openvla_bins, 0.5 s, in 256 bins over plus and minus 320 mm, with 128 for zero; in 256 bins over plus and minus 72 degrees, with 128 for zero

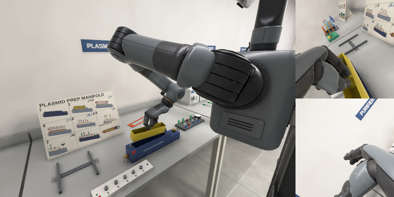R 486 -309 923, -96 -12 26, 29 -35 89, 96, tips 17 -13 122, 29 106 124, 6 107 125, -18 107 121. L 10 142 686, -19 91 38, 83 -6 55, 0, tips 17 -40 123, 24 -55 125, 6 -55 124, -13 -42 57. Base. Camera 491, -2 -95 -30

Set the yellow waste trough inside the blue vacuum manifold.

128 128 128 128 128 128 255 128 128 128 128 128 128 128 128 128 128 128 128 129 135 130 130 125 125 0 128 128 128 128 128 128 128 128 128 128 128 128 128 128 128
